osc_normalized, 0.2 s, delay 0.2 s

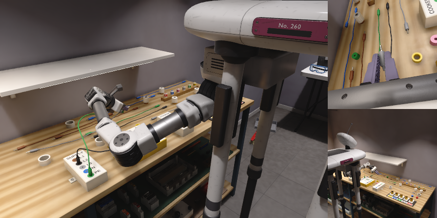R 739 53 103, 20 -79 -58, -98 -11 -19, 11. Base. Camera -164 662 611, 64 -63 -43, -70 -71 0

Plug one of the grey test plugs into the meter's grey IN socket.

[-0.221, 0.081, 0.104, 0.244, 0.122, 0.160, 1.00, 0.000, 0.000, 0.000]
